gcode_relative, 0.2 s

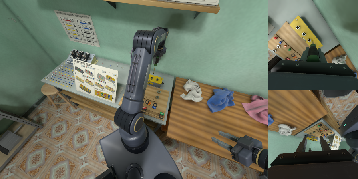R 407 -77 1033, 0 70 -71, -100 0 0, 45. L 495 533 1026, 2 -2 -100, 100 -9 2, 29. Base. Head 60 55. Camera 9 63 1558, 29 49 -82, 86 -50 0

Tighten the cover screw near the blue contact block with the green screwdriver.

T2 G91 G1 X13.0 Y-16.4 Z0.2 A0.4 B-0.1 C23.3 S0.0
